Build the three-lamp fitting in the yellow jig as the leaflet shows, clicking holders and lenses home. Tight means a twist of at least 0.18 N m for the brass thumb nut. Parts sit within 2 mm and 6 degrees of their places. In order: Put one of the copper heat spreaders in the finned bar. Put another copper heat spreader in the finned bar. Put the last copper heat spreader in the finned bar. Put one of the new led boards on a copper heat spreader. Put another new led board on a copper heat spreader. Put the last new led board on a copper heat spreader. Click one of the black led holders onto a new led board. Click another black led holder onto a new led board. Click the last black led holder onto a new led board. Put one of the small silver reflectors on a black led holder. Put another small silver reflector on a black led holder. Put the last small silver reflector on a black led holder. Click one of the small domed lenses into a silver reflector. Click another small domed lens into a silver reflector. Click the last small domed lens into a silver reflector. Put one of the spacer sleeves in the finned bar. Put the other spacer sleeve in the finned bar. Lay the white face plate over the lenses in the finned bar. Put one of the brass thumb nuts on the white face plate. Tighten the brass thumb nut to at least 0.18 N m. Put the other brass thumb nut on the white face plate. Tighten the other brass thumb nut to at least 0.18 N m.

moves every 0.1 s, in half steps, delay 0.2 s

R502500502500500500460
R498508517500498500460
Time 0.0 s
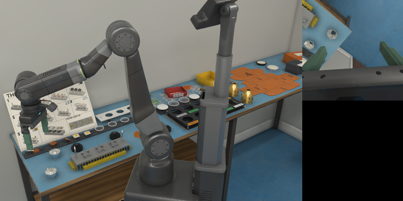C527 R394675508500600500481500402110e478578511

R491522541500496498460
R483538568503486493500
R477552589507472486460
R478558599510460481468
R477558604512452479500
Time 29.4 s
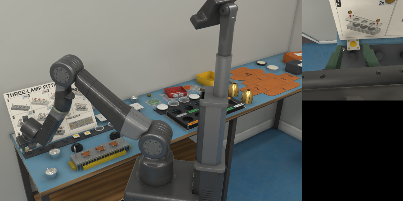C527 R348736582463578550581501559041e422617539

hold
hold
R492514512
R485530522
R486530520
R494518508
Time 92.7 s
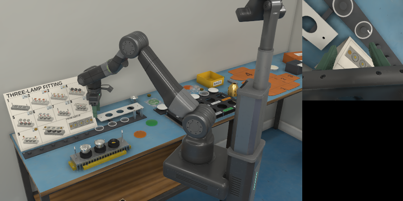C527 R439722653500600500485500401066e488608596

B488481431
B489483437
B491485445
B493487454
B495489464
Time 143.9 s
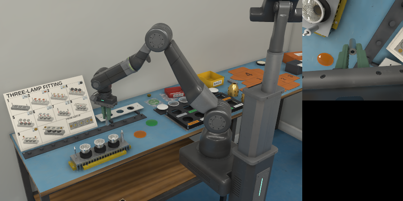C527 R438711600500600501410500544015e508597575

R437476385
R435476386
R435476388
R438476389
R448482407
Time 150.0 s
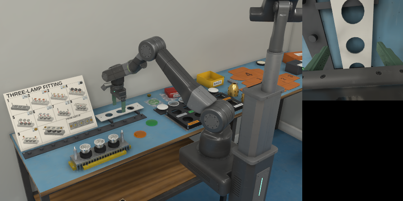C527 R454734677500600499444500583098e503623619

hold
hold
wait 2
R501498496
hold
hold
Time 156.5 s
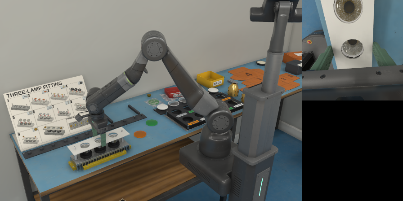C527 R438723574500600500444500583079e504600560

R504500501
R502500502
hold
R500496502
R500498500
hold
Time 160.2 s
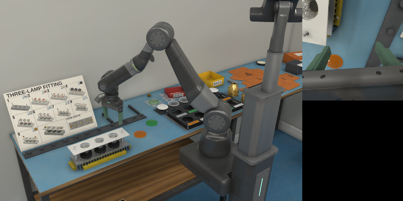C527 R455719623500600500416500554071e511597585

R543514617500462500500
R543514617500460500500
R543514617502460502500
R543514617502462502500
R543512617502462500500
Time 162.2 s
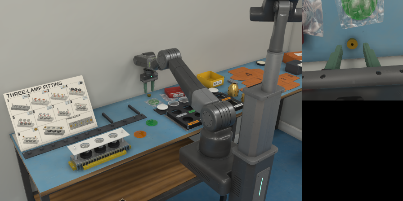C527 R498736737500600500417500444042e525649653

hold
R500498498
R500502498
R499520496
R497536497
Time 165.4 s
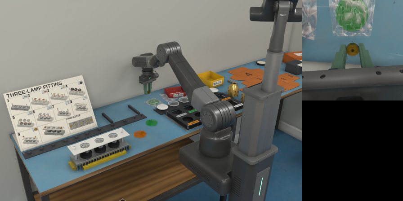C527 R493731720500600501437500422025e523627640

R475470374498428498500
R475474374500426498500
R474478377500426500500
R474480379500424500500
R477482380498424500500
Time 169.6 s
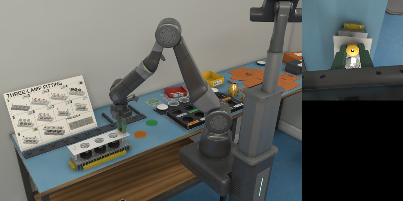C527 R464720592500600500540500408025e519589569

R502498500500618500500
R502498500500620500500
R502498500500620500500
R502498500500618500500
R502498500500618500500
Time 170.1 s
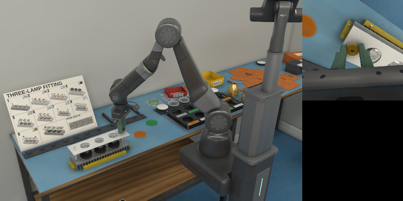C527 R464720592500600500435500424025e519589569

R502498500500620500500
R502498500500620500500
R502498500500618500500
R502498502500618500500
R502498502500618502500
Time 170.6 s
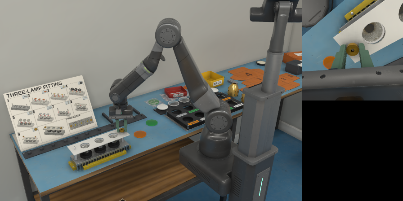C527 R464720592500600500403500526025e518590569

R502498502500618502500
R502498500500620500500
R502498500500612500500
R502498500500568502500
R502498502500524502500
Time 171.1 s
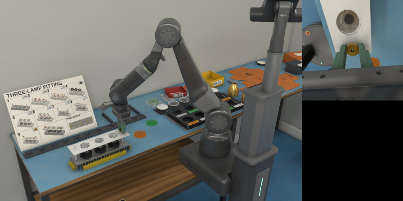C527 R464720592500600500479500598025e518590569

hold
hold
R502498502500500500510
R502498500500500500506
hold
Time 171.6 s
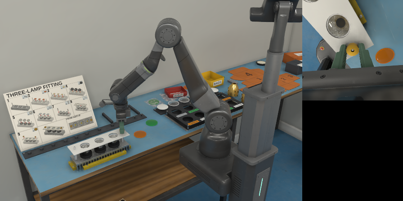C527 R464720592500600500490500599027e519590569

hold
R502500502500492500500
R502500502500450500500
R502498500500406500500
R502498500500386500500
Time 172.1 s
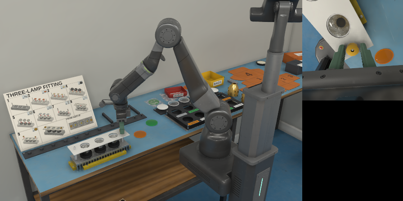C527 R464720592500600500474500597031e518590569

R502498500500382500500
R502498502500380500500
R502498502500380500500
R502498500500382500500
R502500500500382500500
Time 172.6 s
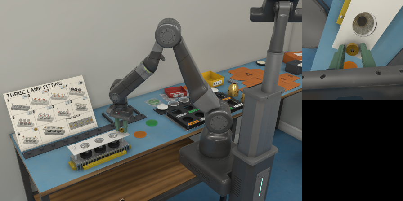C527 R464720592500600500400500509031e519590569

R502500500500380500500
R504498501500380500500
R504498501500382500500
R502498500500382500500
R500498500500382500500
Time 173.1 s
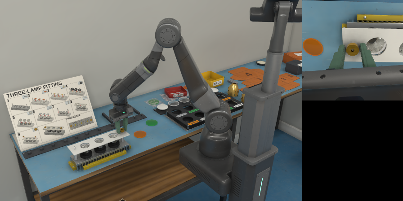C527 R464720592500600500440500420031e519589569

R502498500500382500500
R502500502500380500500
R502500502500380500500
R502498500500382500500
R504498499500382500500
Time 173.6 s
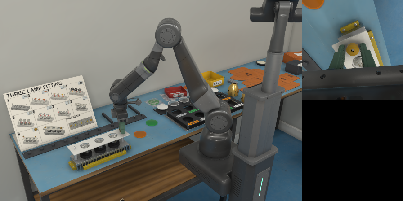C527 R464720592500600500555500417031e518590569

R502498500500380500500
R502498502500380500500
R502498502500382500500
R504500499500382500500
R502500500500382502500
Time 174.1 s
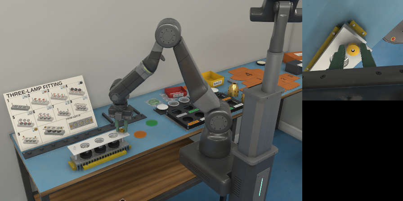C527 R464720592500600500599500514031e518590569

R502498500500380502500
R502498502500380500500
R502498502500390500489
R502498502500432500500
R504498499500476500500
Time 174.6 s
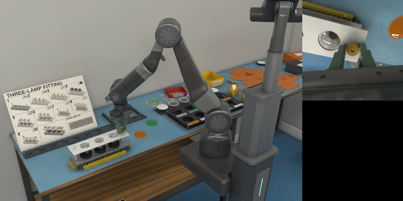C527 R464720592500600500543500590031e519590569

hold
hold
R502498502500500500493
R502498502500508500500
R502500502500550500500
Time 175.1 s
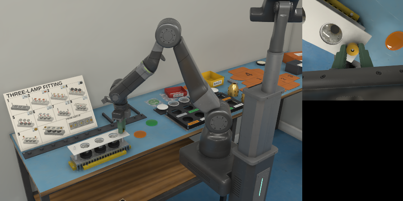C527 R464720592500600500533500595023e519589569

R502500502500596500500
R502500502500616500500
R502500502500618500500
R502500502500618500500
R502500502500618500500
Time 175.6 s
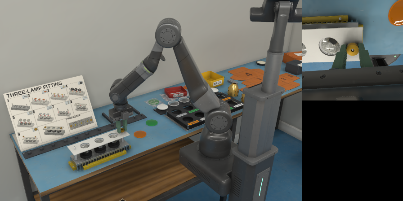C527 R464720592500600500595500530023e519590569

R502500502500618500500
R502500502500620500500
R502500502500620500500
R502500502500618500500
R502500502500618500500
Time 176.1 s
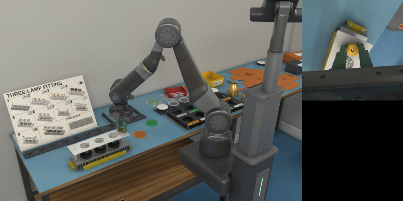C527 R464720592500600500569500427023e519590569

R502500502500620500500
R502500502500620500500
R502500502500618500500
R502500502500618500500
R502500502500620500500
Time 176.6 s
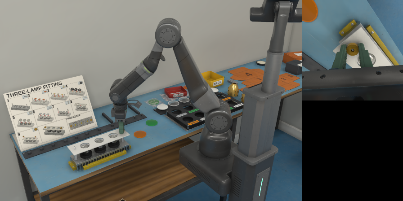C527 R464720592500600500475500403023e518590569

R502500500500620500500
R502500500500618500500
R502500500500618500500
R502500500500620500500
R502500500500620500500
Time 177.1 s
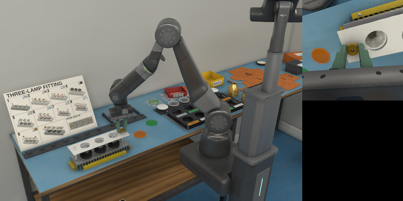C527 R464720592500600500402500481023e518590569

R502500500500618502500
R502500500500618502500
R502498500500620500510
R502498500500620500508
R502500500500610502500
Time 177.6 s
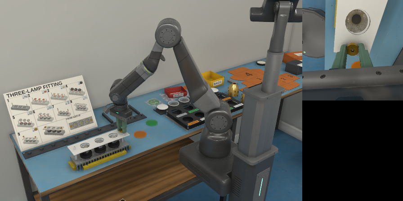C527 R464720592500600500441500580023e518590569

R502498500500568502500
R502498502500524500500
R502498502500504500500
hold
hold
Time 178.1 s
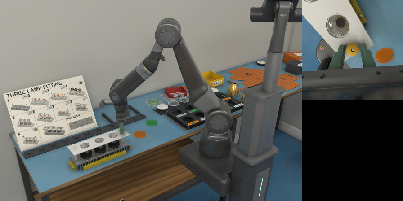C527 R464720592500600500490500599031e518590569

hold
R502500500500454500500
R502500500500408500500
R502498500500390500500
R502498502500390500500
R502498502500390500500
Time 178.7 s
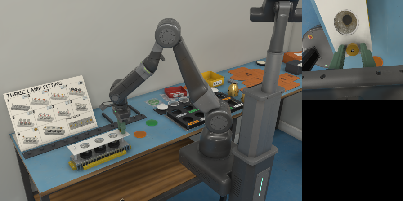C527 R464720592500600500439500579031e518590569

R502498502500390500500
R502498500500390500500
R502498500500390500500
R502500500500390500500
R502500502500390500500
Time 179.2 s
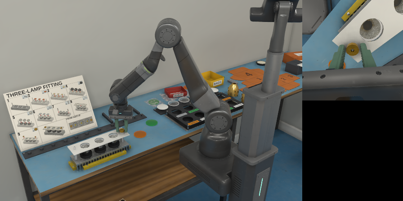C527 R464720592500600500401500488031e518590569

R502498502500388500500
R502498500500388500500
R502498500500390500500
R502498500500390500500
R502498502500390500500
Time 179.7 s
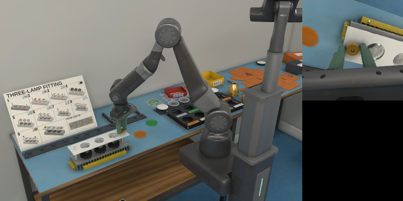C527 R464720592500600500461500408031e518590569

R502500502500390500500
R504500499500390500500
R504498499500390500500
R502498500500390500500
R502498502500390500500
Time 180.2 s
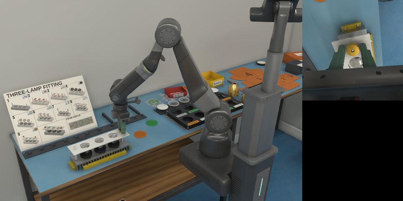C527 R464720592500600500568500427031e518590569

R502498502500390500500
R502498500500390500500
R502500500500390502500
R502500500500388502500
R502498502500388500500
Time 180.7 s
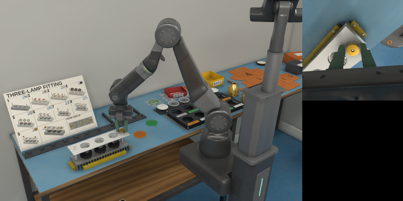C527 R464720592500600500598500522031e518590569

R502498502500390500500
R502498502500390500500
R504498499500398500488
R502498500500436502500
hold
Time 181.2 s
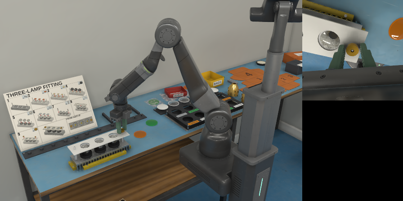C527 R464720592500600500536500593031e518590569

R502500500500496500500
hold
hold
R502500502500510500500
R502500502500552500493
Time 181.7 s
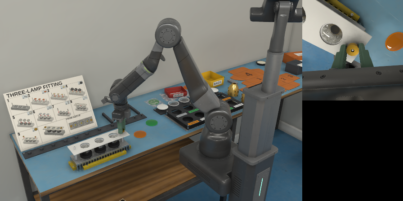C527 R464720592500600500533500595024e518590569

R502500502500594500500
R502500500500614500504
R502500500500618500500
R502500500500620500500
R502500500500620500500
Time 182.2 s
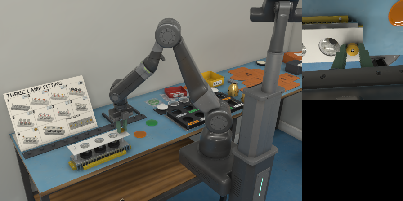C527 R464720592500600500591500541024e518590569

R502500500500618500500
R502500500500618500500
R502500500500620500500
R502500500500620500500
R502500500500618500500
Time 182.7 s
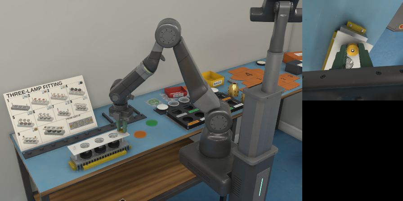C527 R464720592500600500569500427023e518590569

R502500500500618500500
R502500500500620500500
R502500502500620500500
R502500502500618500500
R502500502500618500500
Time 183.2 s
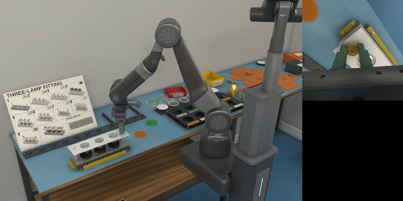C527 R464720592500600500464500407023e518590569

R502500502500620500500
R502500502500620500500
R502500502500618502500
R502500502500618502500
R502500502500620500500
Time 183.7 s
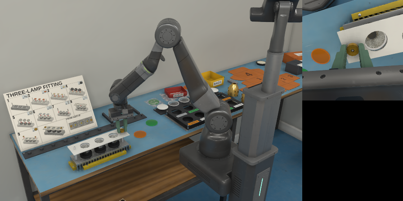C527 R464720592500600500400500491023e518590569

R502500502500620500500
R502500502500618500500
R502500502500618500510
R502500502500620500508
R502500502500612500500
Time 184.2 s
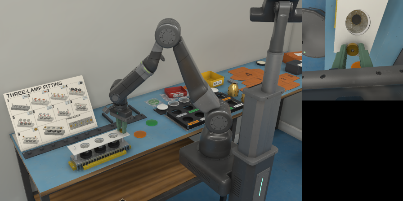C527 R464720592500600500449500586023e518590569

R502500502500570500500
hold
R502498500
hold
hold
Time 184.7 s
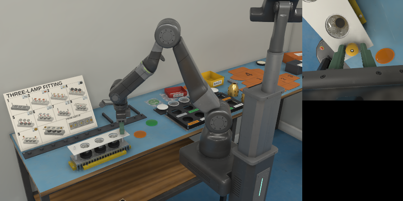C527 R464720592500600500489500599031e518590569

hold
R502498500500450502500
R502498500500400502500
R502498502500384500500
R502498502500382500500
R502500500500382500500
R504500499500382500500
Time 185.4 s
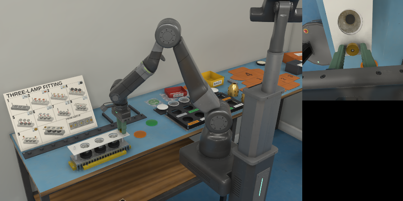C527 R464720592500600500428500569031e518590569

R502498500500380500500
R502498502500380500500
R502498502500382500500
R502498500500382500500
R502498500500382500500
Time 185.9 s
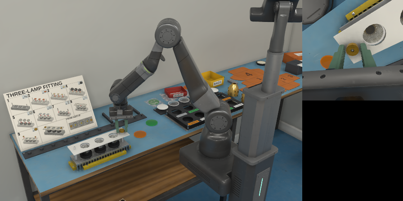C527 R464720592500600500411500454031e518590569

R502500500500380500500
R502500502500380500500
R502498502500382500500
R502498500500382500500
R502498500500382500500
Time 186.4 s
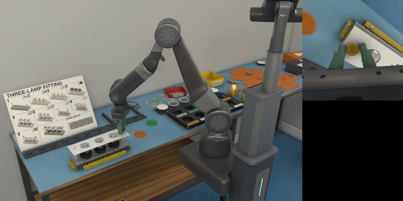C527 R464720592500600500492500400031e518590569

R504500499500380500500
R504500501500380500500
R502498502500382502500
R502498502500382502500
R502498500500382500500
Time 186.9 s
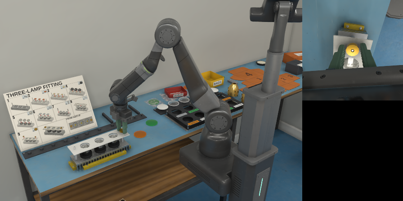C527 R464720592500600500586500449031e518590569

R502498500500382500500
R502498500500380500500
R502498502500380500500
R502500500500382500500
R502500500500390500488
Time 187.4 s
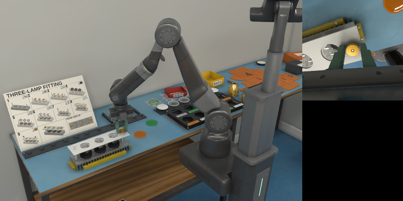C527 R464720592500600500576500565031e518590569

R502498500500430502500
R502498502
hold
R502498500500500500500
hold
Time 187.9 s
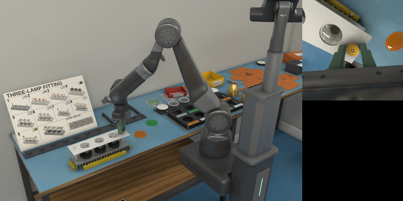C527 R464720592500600500533500594025e518590569

R502498500500508500500
R502498502500550500492
R502498502500596500500
R502498502500616500500
R502498500500618500500
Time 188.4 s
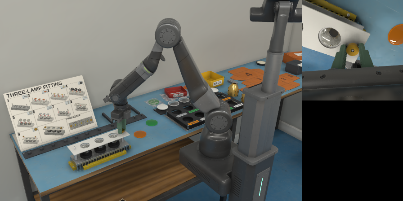C527 R464720592500600500573500569025e518590569

R502498500500618500500
R502498500500618500500
R502498500500618500500
R502498500500620500500
R502498500500620500500
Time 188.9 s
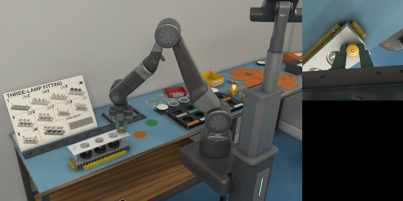C527 R464720592500600500597500475025e518590569

R502498502500618500500
R502498502500618502500
R502498502500620502500
R502498500500620500500
R502498500500620500500
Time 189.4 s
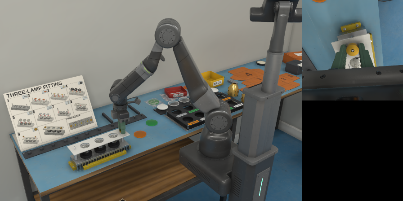C527 R464720592500600500519500402025e518590569

R502498500500618500500
R502498500500618500500
R502498502500620502500
R502498502500620502500
R502498502500618500500
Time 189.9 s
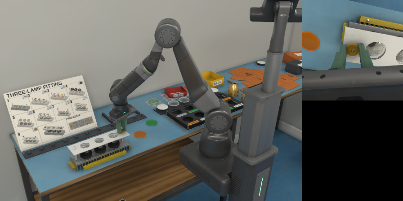C527 R464720592500600500420500440025e518590569

R502498500500618500500
R502498500500620500500
R502498500500620500500
R502498502500618500500
R502498502500618500510
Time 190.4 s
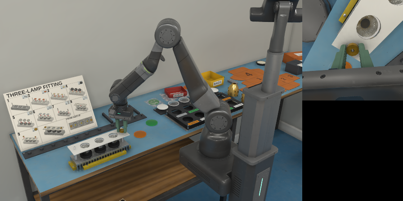C527 R464720592500600500412500547025e518590569

R502498502500620500506
R502498502500612500500
R502498500500570500500
hold
hold
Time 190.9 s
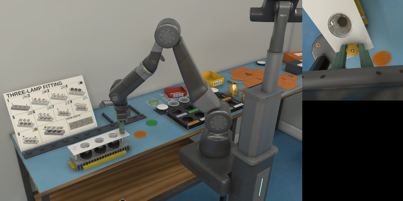C527 R464720592500600500490500599031e518590569

hold
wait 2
R502500502500454502500
R502500502500408502500
R502498502500390500500
R502498500500390500500
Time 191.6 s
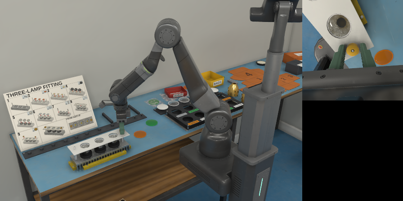C527 R464721592500600500466500594031e518590569

R502498500500390500500
R504498499500390500500
R502498500500388500500
R502498502500388500500
R502498502500390500500
